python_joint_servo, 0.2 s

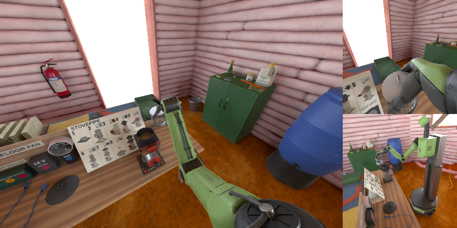R joints 41 8 102 -89 53, 678 -211 336, 46 35 -82, 71 -70 10, 95, tips 15 -8 124, 20 102 125, 4 101 125, -13 98 122. Torso joints 721. Base. Head -26 36. Camera 129 -38 732, 73 -35 -59, -43 -90 0
arm.servo_j([0.709, 0.147, 1.785, -1.561, 0.919])
arm.gripper.move(0.095)
arm.move_thumb(0.015, -0.008, 0.124)
arm.move_index(0.020, 0.102, 0.125)
arm.move_middle(0.004, 0.101, 0.125)
arm.move_ring(-0.013, 0.098, 0.122)
torso.move(0.721)
base.move(0.000, 0.000, 0.000)
head.move(-0.448, 0.630)

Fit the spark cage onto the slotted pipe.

arm.servo_j([0.750, 0.088, 1.884, -1.697, 0.881])
arm.gripper.move(0.080)
arm.move_thumb(0.016, 0.044, 0.123)
arm.move_index(0.019, 0.074, 0.128)
arm.move_middle(0.005, 0.079, 0.124)
arm.move_ring(-0.011, 0.091, 0.123)
